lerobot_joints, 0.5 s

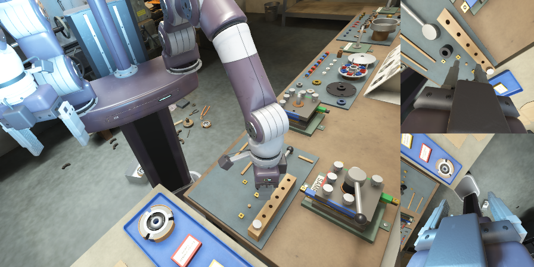R joints 4 -13 22 115 0 56 16, 330 -209 329, 0 0 -100, -34 -94 0, 94. L joints -3 45 23 71 -1 42 62, 531 170 102, -2 1 -100, 85 -52 -2, 38. Torso joints 796. Base. Camera 790 -48 613, -71 23 -67, 45 88 -16
{"right_j1.pos": 4.1, "right_j2.pos": -12.7, "right_j3.pos": 21.7, "right_j4.pos": 114.8, "right_j5.pos": 0.0, "right_j6.pos": 56.1, "right_j7.pos": 15.8, "right_grip.pos": 100, "left_j1.pos": -2.5, "left_j2.pos": 44.8, "left_j3.pos": 23.2, "left_j4.pos": 71.3, "left_j5.pos": -1.0, "left_j6.pos": 41.8, "left_j7.pos": 62.0, "left_grip.pos": 40, "t1.pos": 795.8, "forward.pos": 0.0, "left.pos": 0.0, "turn_left.pos": 0.0}

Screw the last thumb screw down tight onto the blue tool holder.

{"right_j1.pos": 4.2, "right_j2.pos": -12.8, "right_j3.pos": 21.7, "right_j4.pos": 114.8, "right_j5.pos": 0.1, "right_j6.pos": 56.1, "right_j7.pos": 15.7, "right_grip.pos": 100, "left_j1.pos": -8.6, "left_j2.pos": 60.1, "left_j3.pos": 15.5, "left_j4.pos": 54.6, "left_j5.pos": -0.3, "left_j6.pos": 50.1, "left_j7.pos": 96.7, "left_grip.pos": 40, "t1.pos": 795.8, "forward.pos": 0.1, "left.pos": 0.0, "turn_left.pos": 0.0}
